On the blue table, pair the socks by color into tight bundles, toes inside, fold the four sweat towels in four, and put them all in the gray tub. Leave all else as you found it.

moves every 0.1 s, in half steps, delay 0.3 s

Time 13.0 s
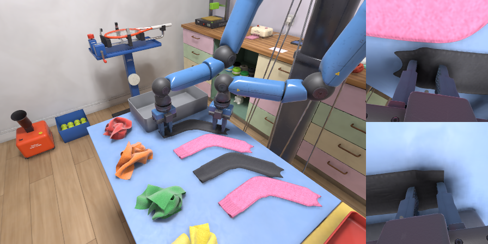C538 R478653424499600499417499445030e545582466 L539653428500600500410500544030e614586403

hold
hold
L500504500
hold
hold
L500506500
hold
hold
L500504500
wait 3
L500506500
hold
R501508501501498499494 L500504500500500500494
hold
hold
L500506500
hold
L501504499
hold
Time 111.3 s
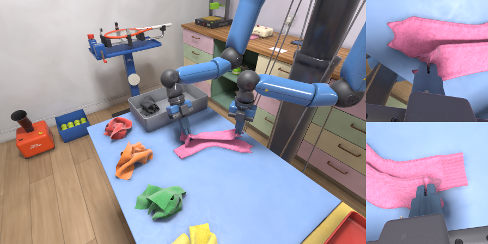C538 R503642404527588461417501444002e553585471 L556644407500600500410500544002e635589396

R508520483 L508522483
R507518481 L507518484
R507514481 L507514484
R505514486 L507514484
R505512489 L505512486
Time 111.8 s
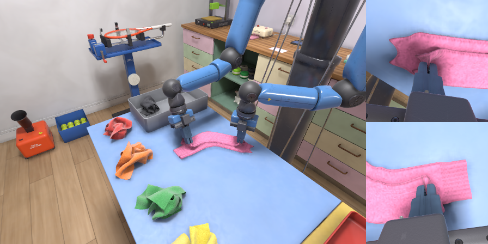C538 R505648399527588461417501445002e553585469 L558650402500600500410500544002e637589396

R505508491 L504508490
R503504494 L503504494
hold
hold
R500496497
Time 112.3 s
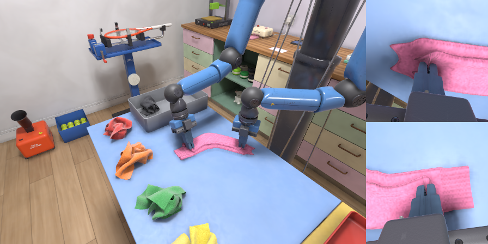C538 R505650396526588461417500445002e552584467 L559652400500600500410500544002e639589396

R500488497
R500480497
R499474496
R499474496
R497474494
